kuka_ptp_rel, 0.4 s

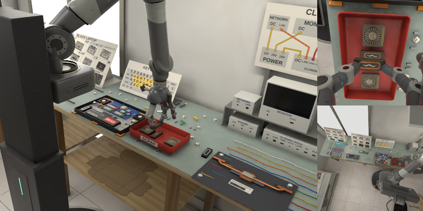R joints 38 43 8 126 -30 15 -8, 411 -208 99, 0 0 -100, 100 -3 0, 43, tips 0 -33 176, 30 99 175, 0 34 178, -30 95 176. Torso joints 910. Base. Camera -566 -876 768, 74 50 -45, 59 -81 6

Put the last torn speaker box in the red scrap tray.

PTP_REL {A1 4.66, A2 1.38, A3 1.66, A4 -3.99, A5 -0.82, A6 3.50, A7 -4.86}
GRIP(29.0)
